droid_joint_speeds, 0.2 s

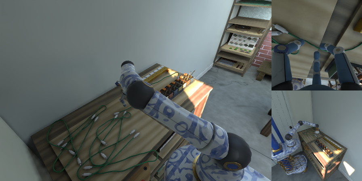R joints -27 63 -64 78 56 73 64, 610 -77 894, -1 -2 -100, -23 -97 2, 38, tips 0 -47 147, 15 9 147, -15 8 147. Torso joints 520. Base. Camera 95 378 1537, 56 -54 -63, -71 -70 -3

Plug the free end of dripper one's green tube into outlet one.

[-0.39, 0.01, -0.06, -0.11, -0.13, 0.03, 0.33, 0.73, 0.000, 0.000, 0.000, 0.000, 0.000, 0.000, 0.000, 0.000, 0.000, 0.000, 0.000, 0.000, 0.00]
